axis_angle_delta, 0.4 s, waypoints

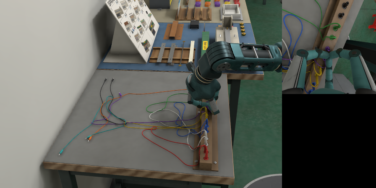R 391 49 30, -24 -33 -91, -97 13 21, 2, tips 0 -9 136, 8 5 137, -9 5 135. Base. Camera 432 978 677, 16 -83 -54, -99 -16 -6

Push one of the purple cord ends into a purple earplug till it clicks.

position: 0.4 0.1 0.6; rotation: 0.58 -0.80 -0.14 0.6; gripper: 0.0; thumb: 0.0 0.5 -0.3; index: -0.5 -0.3 -0.5; middle: 0.7 -0.3 -0.4
base: 0.0 0.0 0.1
